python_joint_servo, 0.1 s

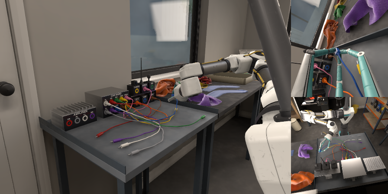R joints 153 59 -121 127 -137 98 101, 689 -399 63, 69 -61 -38, -29 25 -92, 8, tips 0 -21 199, 4 3 199, -5 3 199. Torso joints 98. Base. Camera 88 522 357, 64 -72 -26, -75 -66 0
arm.servo_j([2.670, 1.037, -2.104, 2.209, -2.395, 1.715, 1.755])
arm.gripper.move(0.008)
arm.move_thumb(0.000, -0.021, 0.199)
arm.move_index(0.004, 0.003, 0.199)
arm.move_middle(-0.005, 0.003, 0.199)
torso.move(0.098)
base.move(0.000, 0.000, 0.000)

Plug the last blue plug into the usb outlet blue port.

arm.servo_j([2.632, 1.161, -2.064, 2.236, -2.494, 1.499, 1.594])
arm.gripper.move(0.000)
arm.move_thumb(0.000, -0.016, 0.198)
arm.move_index(-0.002, -0.001, 0.197)
arm.move_middle(0.000, 0.000, 0.197)
